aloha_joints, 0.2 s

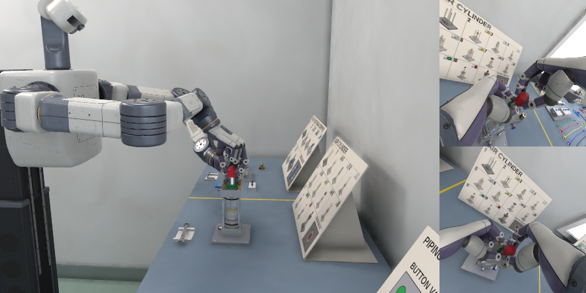R joints 87 20 -88 103 51 -90 87, 560 3 210, 0 0 -100, 100 -8 0, 18, tips 16 30 124, 24 62 125, 6 63 125, -10 42 56, -22 42 51. L joints 81 45 -112 106 125 16 33, 561 12 179, -1 -95 -30, -100 0 1, 2, tips 17 -35 124, 17 -59 125, 7 -45 62, -10 -43 56, -22 -42 51. Torso joints 714. Base. Camera 644 -1139 517, -10 97 -20, 99 10 -1
[1.409, 0.791, -1.953, 1.843, 2.187, 0.286, 0.581, 0.02, 0.017, -0.035, 0.124, 0.017, -0.059, 0.125, 0.007, -0.045, 0.062, -0.010, -0.043, 0.056, -0.022, -0.042, 0.051, 1.518, 0.342, -1.536, 1.794, 0.885, -1.566, 1.520, 0.19, 0.016, 0.030, 0.124, 0.024, 0.062, 0.125, 0.006, 0.063, 0.125, -0.010, 0.042, 0.056, -0.022, 0.042, 0.051, 0.714, 0.000, 0.000, 0.000]

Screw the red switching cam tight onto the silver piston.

[1.431, 0.788, -1.970, 1.852, 2.213, 0.295, 0.568, 0.00, 0.020, -0.062, 0.113, 0.021, -0.032, 0.113, 0.007, -0.045, 0.062, -0.010, -0.043, 0.056, -0.022, -0.042, 0.051, 1.540, 0.281, -1.550, 1.752, 0.902, -1.697, 1.706, 0.03, 0.017, 0.045, 0.120, 0.022, 0.054, 0.123, 0.006, 0.055, 0.122, -0.010, 0.043, 0.056, -0.021, 0.041, 0.052, 0.710, 0.000, 0.000, 0.000]
